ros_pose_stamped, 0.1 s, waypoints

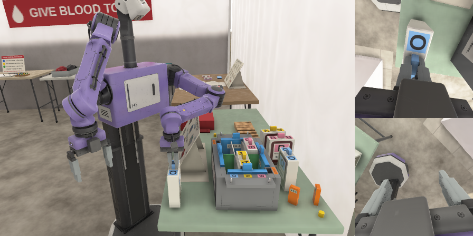R 374 -406 323, 0 0 -100, 0 -100 0, 94. L 381 -73 182, 0 0 -100, 76 65 0, 14. Base. Camera 1016 -671 724, -66 66 -36, 72 69 -5
right_pose: {position: {x: 0.3745, y: -0.4059, z: 0.3229}, orientation: {x: -1.000, y: 0.000, z: 0.000, w: 0.000}}
right_gripper: {position: 0.0940}
left_pose: {position: {x: 0.3808, y: -0.0728, z: 0.1822}, orientation: {x: -0.419, y: -0.908, z: 0.000, w: 0.001}}
left_gripper: {position: 0.0137}
base: {forward: 0.0000, left: 0.0000, turn_left: 0.000}

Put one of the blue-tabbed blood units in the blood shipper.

right_pose: {position: {x: 0.3732, y: -0.4061, z: 0.3237}, orientation: {x: -1.000, y: 0.000, z: -0.001, w: 0.000}}
left_pose: {position: {x: 0.3804, y: -0.0731, z: 0.2486}, orientation: {x: -0.419, y: -0.908, z: 0.000, w: 0.000}}
left_gripper: {position: 0.0000}
